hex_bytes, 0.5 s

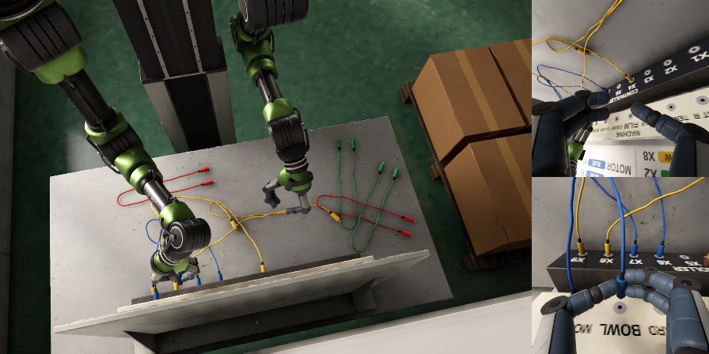R -232 1142 171, 3 98 -18, 95 3 32, 4, tips 0 -9 126, 12 13 130, -12 12 131. L 44 1089 348, -30 84 -45, 83 -1 -56, 25, tips 0 22 129, 12 -20 130, -12 -20 130. Base. Camera 2153, 0 93 38, 100 0 0

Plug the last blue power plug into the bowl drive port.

7DD7FE822800800800FFF8007DB82580081F8138008208147FF7FA7FE800800800CE0800800800800800800800800800800800800
